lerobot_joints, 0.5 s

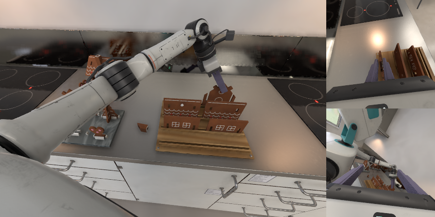R joints 19 50 61 132 -40 88 -21, 234 -238 414, 36 93 -7, 88 -32 35, 128. L joints 80 7 -54 41 -100 78 -43, 678 7 116, 19 -54 -82, -94 -35 0, 17. Torso joints 390. Base. Head 25 44. Camera 144 35 455, 64 31 -70, 43 -90 0
{"right_j1.pos": 18.9, "right_j2.pos": 49.6, "right_j3.pos": 60.5, "right_j4.pos": 132.5, "right_j5.pos": -40.3, "right_j6.pos": 87.9, "right_j7.pos": -20.9, "right_grip.pos": 100, "left_j1.pos": 80.3, "left_j2.pos": 6.7, "left_j3.pos": -53.8, "left_j4.pos": 40.6, "left_j5.pos": -100.0, "left_j6.pos": 78.2, "left_j7.pos": -42.7, "left_grip.pos": 13, "t1.pos": 390.5, "forward.pos": 0.0, "left.pos": 0.0, "turn_left.pos": 0.0, "pan.pos": 25.4, "tilt.pos": 44.5}

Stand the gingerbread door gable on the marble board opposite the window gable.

{"right_j1.pos": 18.9, "right_j2.pos": 49.6, "right_j3.pos": 60.6, "right_j4.pos": 132.5, "right_j5.pos": -40.2, "right_j6.pos": 87.9, "right_j7.pos": -20.9, "right_grip.pos": 100, "left_j1.pos": 81.2, "left_j2.pos": 6.7, "left_j3.pos": -53.7, "left_j4.pos": 40.6, "left_j5.pos": -99.7, "left_j6.pos": 78.9, "left_j7.pos": -42.3, "left_grip.pos": 6, "t1.pos": 390.5, "forward.pos": -0.2, "left.pos": 0.0, "turn_left.pos": 0.0, "pan.pos": 25.3, "tilt.pos": 44.4}
